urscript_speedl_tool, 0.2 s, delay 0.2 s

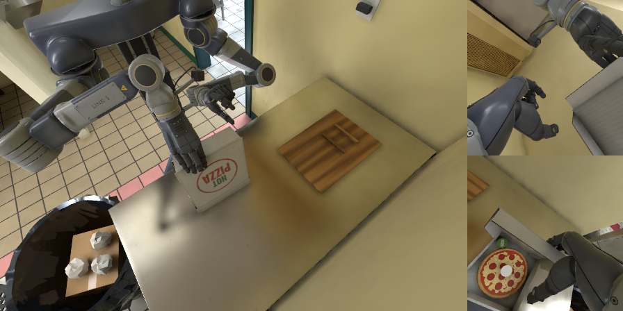R -146 509 322, -10 98 15, 52 18 -83, 96, tips 15 -12 123, 21 106 124, 4 107 126, -13 107 122, -27 101 104. L -36 490 435, 68 14 -72, -8 99 12, 40, tips 15 -9 124, 15 -84 125, 6 -44 73, -10 -40 63, -22 -39 58. Base. Camera 1666, -5 86 51, 100 6 0

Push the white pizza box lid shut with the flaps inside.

speedl(in_tool([0.000, 0.000, 0.000, 0.00, 0.00, 0.00]), a=5) # right
rq_move(0) # right
set_thumb([0.000, 0.000, 0.000]) # right
set_index([0.000, 0.000, 0.000]) # right
set_middle([0.000, 0.000, 0.000]) # right
set_ring([0.000, 0.000, 0.000]) # right
set_little([0.000, 0.000, 0.000]) # right
speedl(in_tool([-0.075, 0.005, 0.192, -0.45, 0.29, 0.07]), a=5) # left
rq_move(148) # left
set_thumb([0.000, 0.000, 0.000]) # left
set_index([0.000, 0.000, 0.000]) # left
set_middle([0.000, 0.000, 0.000]) # left
set_ring([0.000, 0.000, 0.006]) # left
set_little([0.000, 0.000, 0.000]) # left
set_base([0.000, 0.000, 0.00])
